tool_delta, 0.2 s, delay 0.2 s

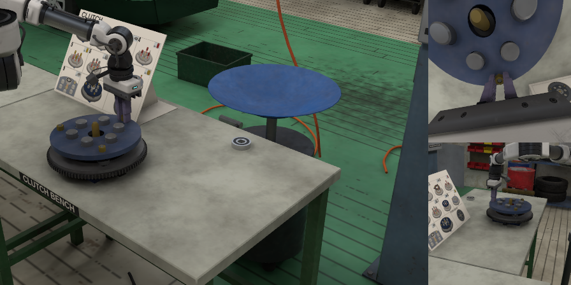R -245 714 1456, 0 100 0, -73 0 69, 16. Base. Camera 820, 1 48 88, 100 -1 0

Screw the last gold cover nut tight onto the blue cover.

R500500500500500577511 B500500500
